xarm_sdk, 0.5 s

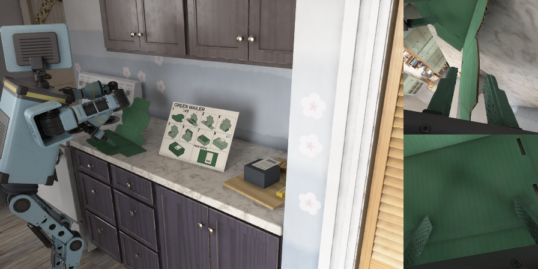R 410 15 21, 67 1 -74, 2 -100 0, 101. L 594 216 142, -19 -83 -52, 92 4 -40, 32. Base. Camera -346 -1856 765, 57 74 -35, 78 -62 -3
right.set_servo_cartesian([409.7, 14.7, 20.6, 179.9, -42.1, 1.1])
right.set_gripper_position(778)
left.set_servo_cartesian([593.6, 215.9, 142.0, -142.8, 48.8, 122.3])
left.set_gripper_position(250)
base.move(0.0, 0.0, 0.0)

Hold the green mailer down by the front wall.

right.set_servo_cartesian([438.6, 6.5, 47.0, 179.5, -25.3, 1.2])
left.set_servo_cartesian([545.8, 239.6, 142.5, -156.0, 46.2, 115.8])
left.set_gripper_position(389)
base.move(0.1, 0.0, 0.0)
